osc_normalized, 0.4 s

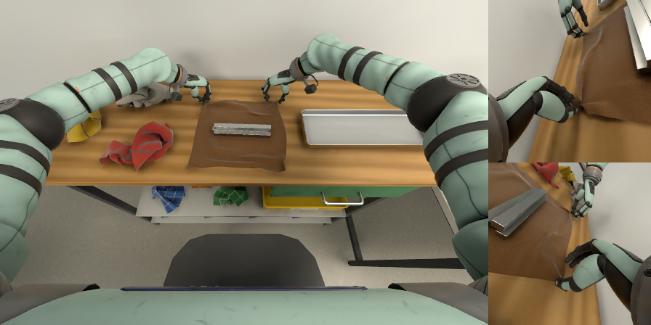R 627 -104 878, 1 3 -100, 33 94 3, 32, tips 13 17 104, 18 62 105, 3 61 105. L 632 141 867, 2 -2 -100, -63 78 -3, 0, tips 13 -37 102, 19 -47 105, 4 -45 103. Base. Head 0 55. Camera 128 0 1354, 47 0 -88, 0 -100 0

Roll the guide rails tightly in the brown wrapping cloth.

[0.000, -0.005, -0.089, 0.000, 0.000, 0.000, 0.21, 0.000, 0.000, 0.000, 0.000, 0.000, 0.000, 0.000, 0.000, 0.000, 0.000, 0.000, 0.000, 0.000, 0.000, 0.000, 1.00, 0.000, 0.000, 0.000, 0.000, 0.000, 0.000, 0.000, 0.000, 0.000, 0.000, 0.000, 0.000, 0.000, 0.000]
